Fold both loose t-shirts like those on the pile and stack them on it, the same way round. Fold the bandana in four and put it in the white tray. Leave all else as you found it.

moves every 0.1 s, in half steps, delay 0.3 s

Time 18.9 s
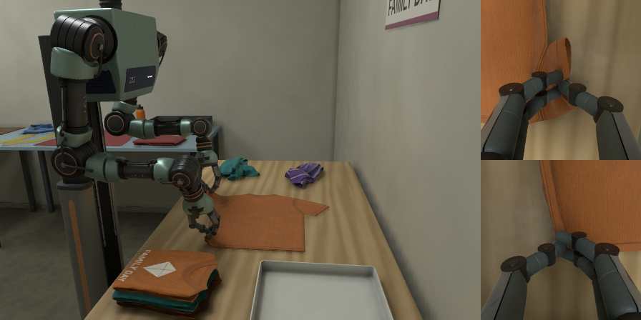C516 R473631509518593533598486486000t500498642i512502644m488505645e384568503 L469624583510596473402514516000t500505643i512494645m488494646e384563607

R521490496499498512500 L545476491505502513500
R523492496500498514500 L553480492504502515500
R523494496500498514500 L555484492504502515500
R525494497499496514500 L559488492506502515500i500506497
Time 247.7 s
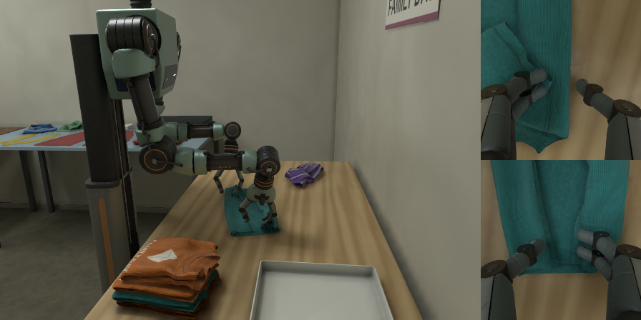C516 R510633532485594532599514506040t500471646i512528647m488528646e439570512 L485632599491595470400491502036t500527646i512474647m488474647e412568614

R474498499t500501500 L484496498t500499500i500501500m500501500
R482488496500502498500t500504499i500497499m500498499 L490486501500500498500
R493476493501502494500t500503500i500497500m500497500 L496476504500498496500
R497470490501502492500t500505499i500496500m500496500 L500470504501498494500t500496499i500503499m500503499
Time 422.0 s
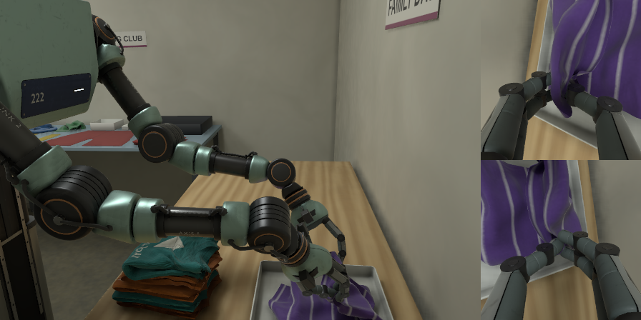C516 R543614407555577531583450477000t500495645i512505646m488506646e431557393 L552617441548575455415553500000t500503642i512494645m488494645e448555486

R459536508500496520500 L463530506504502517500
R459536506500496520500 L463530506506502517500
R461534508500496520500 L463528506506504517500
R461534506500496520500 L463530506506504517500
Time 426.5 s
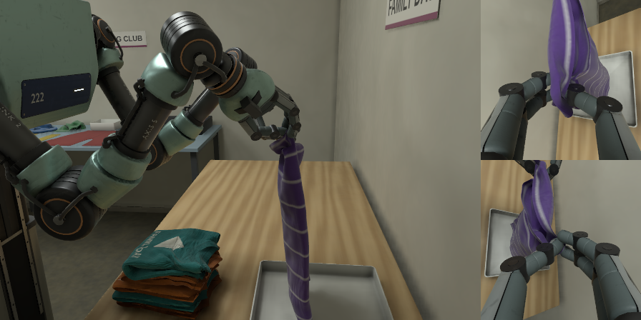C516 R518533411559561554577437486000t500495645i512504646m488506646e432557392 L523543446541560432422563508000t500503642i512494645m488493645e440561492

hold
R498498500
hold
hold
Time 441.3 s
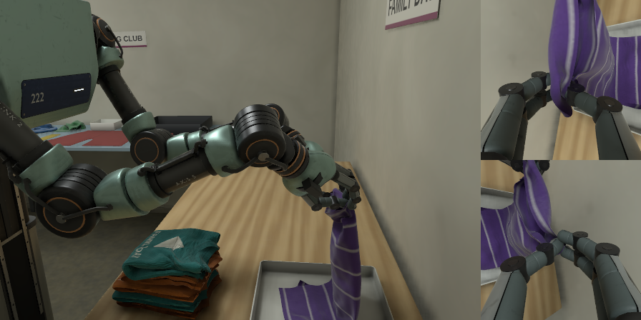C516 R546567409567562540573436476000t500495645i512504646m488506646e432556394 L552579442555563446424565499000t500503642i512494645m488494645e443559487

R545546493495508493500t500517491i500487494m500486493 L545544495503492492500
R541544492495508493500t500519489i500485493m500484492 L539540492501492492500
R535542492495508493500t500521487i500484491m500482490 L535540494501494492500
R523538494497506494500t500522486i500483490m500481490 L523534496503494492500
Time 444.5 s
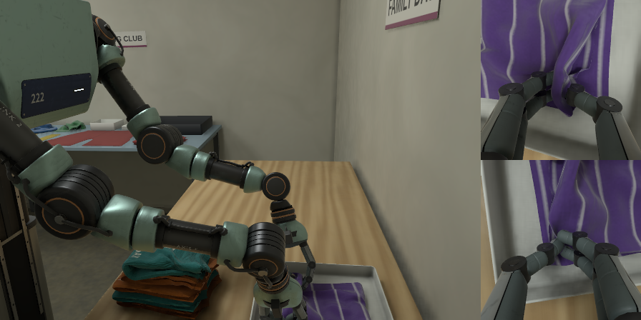C516 R520634411521591535597485483000t500495645i512504646m488506647e432556393 L532634445520589460403525507000t500503642i512493645m488494645e447556487

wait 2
R494498501500498502500 L494498501500502504500t500484491
R490498501500498504500t500506497i500495498m500493497 L492500503501502506500t500489494i500512494m500511495
R490498501500498504500t500498499i500502499m500500499 L490500503501504508500t500501500i500502499m500502499
R492498501502498504500t500495501i500505500m500503500 L490498501501504508500t500511503i500494501m500494501
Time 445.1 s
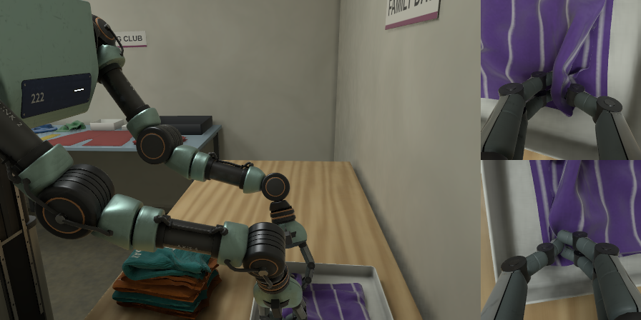C516 R520634411520592535597485483000t500495645i512504646m488506647e432556393 L532634445519590460403524507000t500503642i512493645m488494645e447556487

R492496501501498506500t500489501i500510500m500508500 L490496501501504508500t500514504i500491501m500491502
R492496499t500492501i500507501m500506500 L490496501501502508500t500513504
R490498501500498504500t500492501i500507501m500507500 L488498503501502506500t500509502i500492501m500492501
L488498503502502504500i500496500
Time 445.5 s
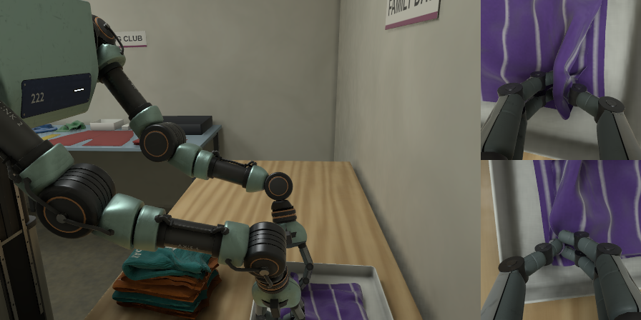C516 R519634412516592535598489485000t500493645i512507646m488508646e433556393 L530634445513591460402518510000t500508643i512491646m488492645e449555487

R494496501500500502500t500498500i500503500 L488498501t500504500i500495500m500495500
R494498501t500498500i500503500m500502500 L488496501500500502500i500497500
R492498501502500502500i500502500 L488498501502500504500t500505499i500495500m500495500
Ri500502500m500502500 L488498503t500503500i500497500m500497500
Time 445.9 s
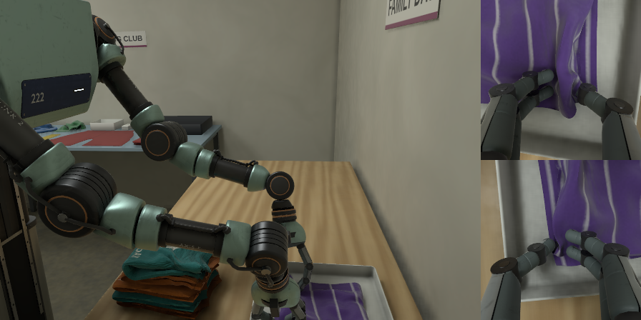C516 R518634412514592535599491485013t500484646i512514647m488514646e433556393 L528634445509592461402514512018t500518646i512483647m488483647e450554487

R494498499500500502500t500499500 L490498501500502502500t500505500i500494500m500494500
R496498502500500502500t500498500i500502500m500502500 L488498503500502504500i500496500m500496500
R494496501500500502500 L490496503t500506500i500494500m500494500
R494496501500500502500t500499500 L490496503502500502500
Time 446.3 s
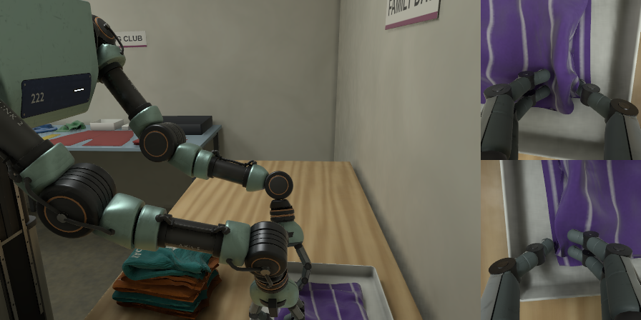C516 R517634412512592536599492485017t500482646i512516647m488516646e433556392 L526634445507592462401512512027t500523645i512479647m488479647e449555487

L492498501
hold
hold
hold
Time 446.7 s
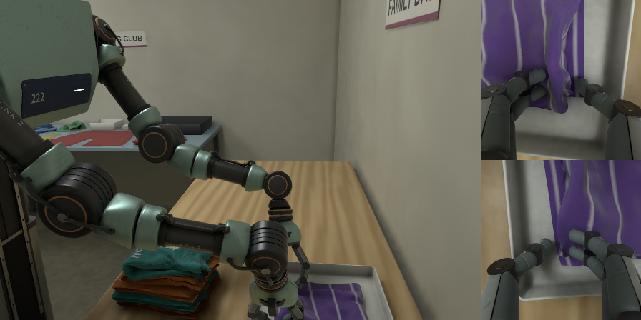C516 R516634412511593536599494485020t500481646i512518647m488518647e433556393 L524634446504592462401510513039t500529646i512473647m488473647e448555487

R498482500 L500484500t500499500m500501500
R498466500 L502472498t500494499i500504499m500504499
R498458500 L504468498t500496500i500503500m500504500
R498460500 L502472498t500495500i500505500m500505500
R498464500 L504478498t500496500i500504500m500505500
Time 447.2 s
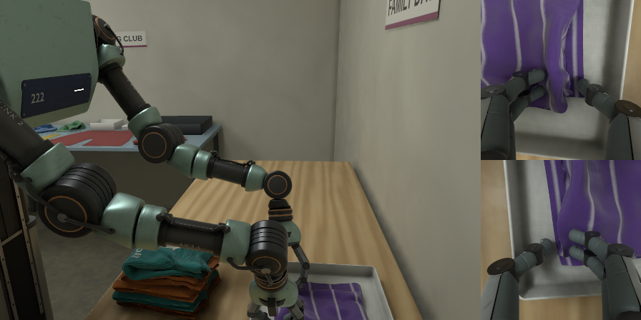C516 R516633412511593536599494485020t500481646i512518647m488518647e433556393 L524634446504593462401510513040t500529646i512472647m488472647e447556487

R498466500t500498500i500502500m500502500 L504486498t500495500i500505500m500505500
R496466498 L502492496498500502500t500495500i500505500m500505500
R497466494500500498500t500496500i500504500m500504500 L500494496496502502500t500495500i500504500m500505500
R497466490500502496500 L498496498496502502500t500495500i500504500m500505500
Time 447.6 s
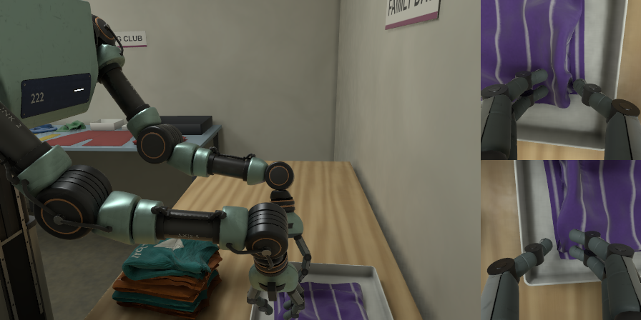C516 R516626412511593536599494485020t500481646i512518647m488518647e431557394 L525628445504593462401510513031t500524646i512476646m488476647e447556486

R498464484500502496500t500497500i500503500m500504500 L496498498498502502500t500495500i500505500m500505500
R496466479500502496500t500497500i500503500m500503500 L492500495498502504500t500495500m500505500
R497466475500502496500t500497500i500504500m500504500 L492500495496502502500t500496500i500505500m500505500
R497468474t500496500i500504500 L492504499i500505500
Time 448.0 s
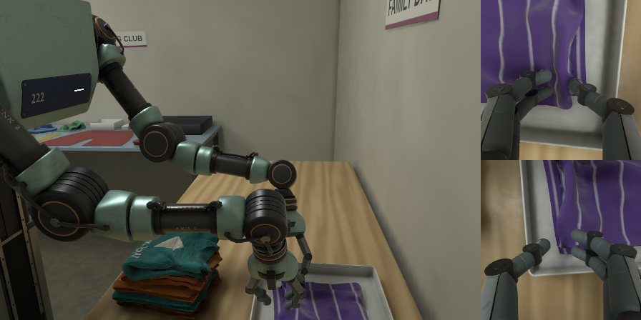C516 R516619411512593536599493485027t500477646i512521647m488521647e429558394 L526627445503592460401509513019t500518645i512481646m488482647e449555486

R497468474500502496500m500503500 L492510499t500496499i500503499m500503499
R497470474t500496500i500504500m500504500 L492518499t500499500i500503500m500502500
R497474474500502496500 L490520499t500496499i500503499m500503499
R498478478500502496500t500496500i500504500m500504500 L490518501t500492497i500506498m500507498
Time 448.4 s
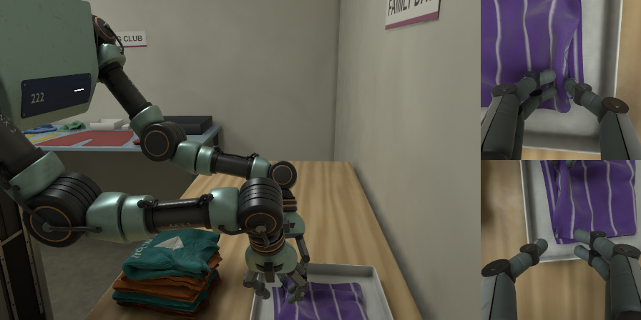C516 R516613406515592536598490483033t500475646i512524647m488524647e427560392 L525628444501591459401508514010t500513645i512486646m488487647e449554487

R496482481i500503500m500503500 L490514501t500487494i500509496m500510496
R497486488500504498500t500496500i500504500m500504500 L488508503t500490496m500508497
R497490492500504498500 L486502502t500496499i500503500m500504499
Rt500495500i500505500m500505500 L482498502t500500501i500500501m500502500
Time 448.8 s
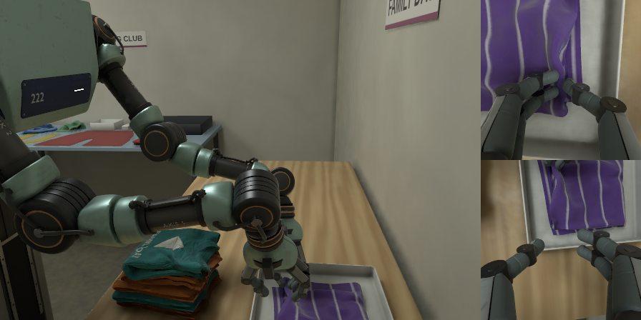C516 R516607401518592536598488482041t500471646i512528647m488528647e426561389 L524632444501591458401508514003t500510645i512489646m488490646e449555487

R498496498500500498500t500497500i500503500m500503500 L482496502t500502501i500499501
R498498500t500495500i500506500m500506500 L482498502t500502502i500499501m500500501
Ri500503500m500503500 L486496502t500502501m500500501
Rt500494500i500506500m500506500 L488490503t500503501i500499501m500499500
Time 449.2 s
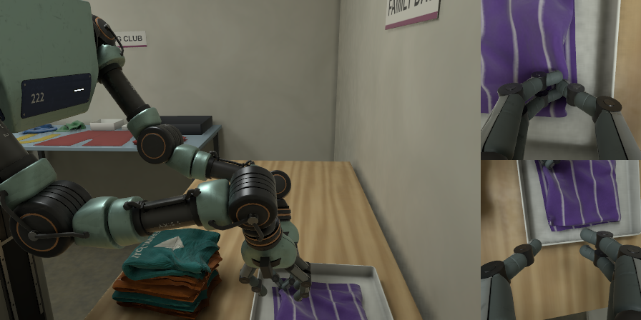C516 R515605398520591536597487480049t500466646i512533647m488533647e425561387 L521633444501591458401508514000t500503642i512494645m488495645e446556487

Rt500497500i500503500m500503500 L492478503t500507502i500497501m500495501
Rt500494500i500506500m500506500 L494468503
Rt500496500i500504500m500504500 L495458506t500507501i500495501m500494501
Rt500494500i500506500m500506500 L495454506500498500500
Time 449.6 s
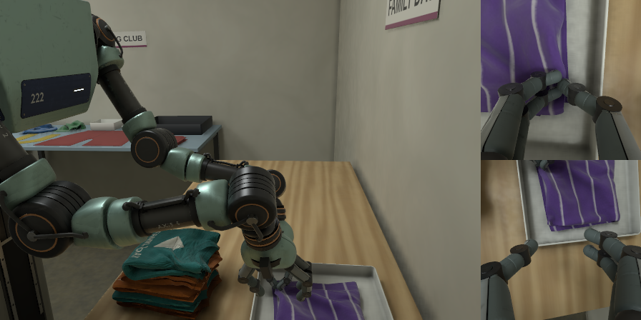C516 R515605398521591536597486480059t500461646i512537647m488537647e425561387 L519633444501591458401508514000t500505644i512493646m488495646e443559487

Rm500504500 L493456507500496498500t500504500i500496500m500496500
Rt500495500i500505500m500505500 L493454509500496496500t500503500i500496500m500496500
Ri500504500m500504500 L493452513501496494500t500504500i500496500m500496500
Rt500495500i500505500m500505500 L494450517500496496500t500504500i500496500m500495500
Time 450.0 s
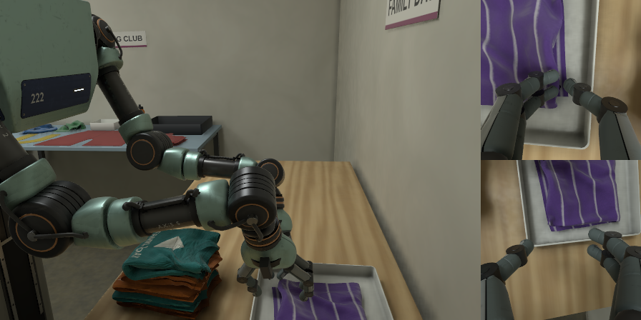C516 R515605398520591536597486480069t500456646i512543647m488543647e425561387 L518625445502591459401508514007t500513645i512489647m488489647e439560487

Rm500504500 L494448519500496496500t500504500i500496500
Rt500495500i500505500m500505500 L498444522500496496500t500504500i500495500m500495500
Rm500504500 L498446522500496496500
L498464516t500502500
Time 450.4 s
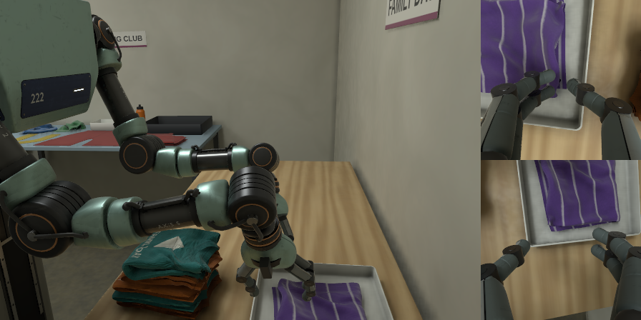C516 R515605398520591536597486480079t500451646i512548647m488548647e425561387 L517616448506591459401511511015t500517645i512485647m488485647e435563487

L497486506i500499500
hold
hold
hold
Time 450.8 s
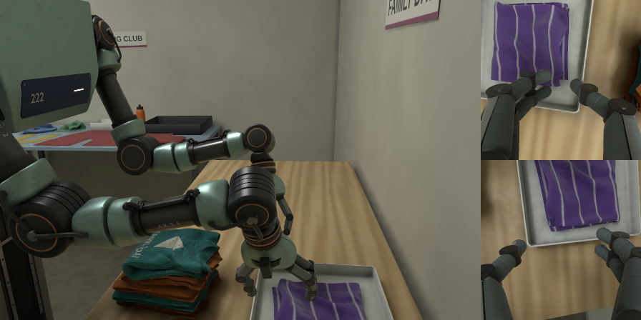C516 R515605398520591536597486480088t500447646i512552647m488552647e425561387 L517606452510591459401514508023t500521645i512480647m488480647e433564489

R494476495500500498500t500497500i500503500m500503500 L499474508500500498500t500504500i500496500m500496500
R491452491500500496500t500496500i500504500m500504500 L498450518498500496500
R487440489500502496500t500495500i500505500m500505500 L498438522498498496500t500512500i500489500m500489500
R487446491498502496500 L496442522496498496500t500504500i500497500m500497500
R487448493498502496500t500496500i500505500m500504500 L498444520496498496500t500510500i500490500m500490500
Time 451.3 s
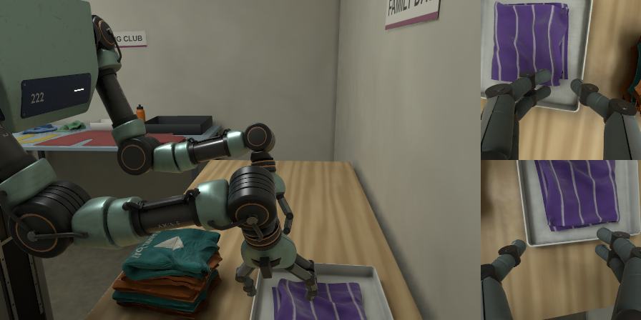C516 R515604398521591536597486480090t500446646i512553647m488553647e424561387 L517604452510591460401514508025t500521645i512479647m488479647e433564489

R487452493500502496500 L498450520498498496500t500503500i500497500m500497500
R485454492500502496500t500496500i500504500m500504500 L496452518498498496500t500511500i500488500m500489500
R481456490500502496500i500503499 L492454519498498496500t500503500i500497500m500497500
R477454489501502494500t500497499i500503499m500504499 L488454521498498496500t500510500i500489500m500489500
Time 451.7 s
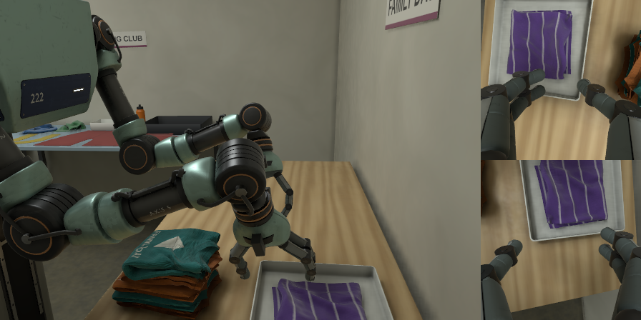C516 R513592396524590535596482479099t500441646i512557647m488558647e423562386 L517592457513590458402518507040t500530646i512472647m488472647e434564492

R473454491501502494500t500496500i500504500m500504500 L484456520498498496500t500503500i500497500m500496500
R471456493501502494500i500503500 L482456522497498494500t500511500i500489500m500489500
R469456493501502494500t500497500i500503500m500503500 L479456524497498494500t500503500i500497500m500497500
R467456492501502494500t500498500i500502500m500502500 L477458524498498496500t500510500i500489500m500489500
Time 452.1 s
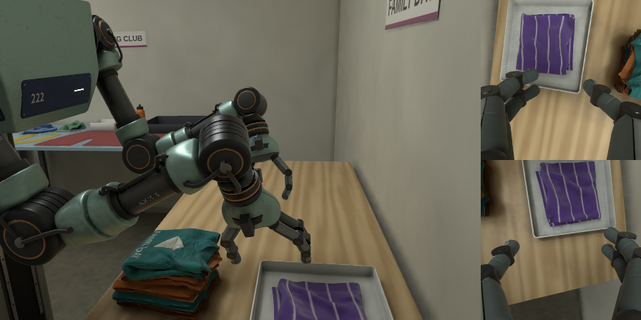C516 R511584394527590535595480477106t500438646i512561647m488561647e421563384 L516584460516589457402520505055t500537646i512465647m488465647e434564496

R464458494500502496500t500497500i500503500m500503500 L478458522498498496500t500503500i500496500m500496500
R464460494500502496500 L478458522498496496500t500511500i500488500m500488500
R464460494501502494500t500497500i500503500m500503500 L476460522499498494500t500504500i500496500m500496500
R466464494503504494500 L476464522499498494500t500511500i500489500m500489500
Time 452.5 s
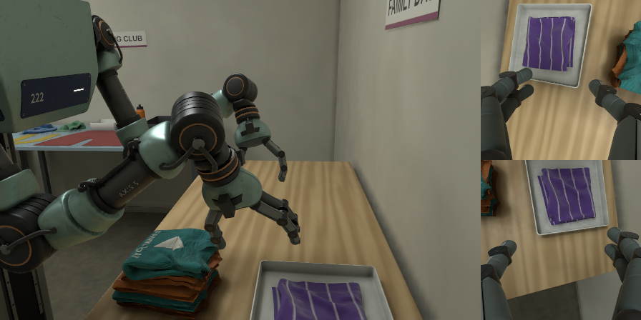C516 R504574392533588535594475476114t500434646i512565647m488565647e418564381 L512574465521587456403525503072t500545646i512456647m488456647e433565501

R468466495503502494500t500497500i500503500m500503500 L476468520498498496500t500517499i500484499m500484499
R470468495501502494500 L478470518498498496500t500521500i500483500m500483500
R472472495501502494500t500497500i500503500m500503500 L480472514498498496500
R476478497501502494500 L483476512497496494500i500491499m500491499
